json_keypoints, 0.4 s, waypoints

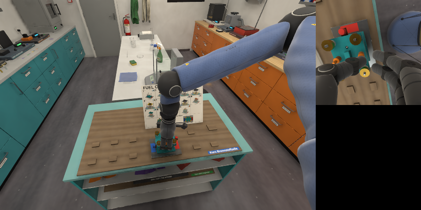R 519 -78 151, 3 0 -100, -98 19 -3, 10, tips 0 -15 174, 15 17 178, -15 18 178. Base. Head -4 42. Camera 139 -10 759, 74 -4 -67, -6 -100 0
{"arm": {"points": [515.7, -78.0, 271.0, 533.6, -81.2, 151.5, 504.1, -75.4, 150.7], "thumb": [0.0, -15.1, 174.4], "index": [15.2, 17.3, 177.7], "middle": [-15.2, 17.6, 177.6]}, "base": [0.0, 0.0, 0.000], "head": [-0.063, 0.733]}

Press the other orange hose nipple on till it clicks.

{"arm": {"points": [516.8, -79.1, 257.9, 536.8, -82.9, 138.2, 500.5, -75.8, 137.6], "thumb": [0.0, -22.7, 178.5], "index": [15.2, 17.4, 178.5], "middle": [-15.2, 17.5, 178.2]}, "head": [-0.066, 0.733]}
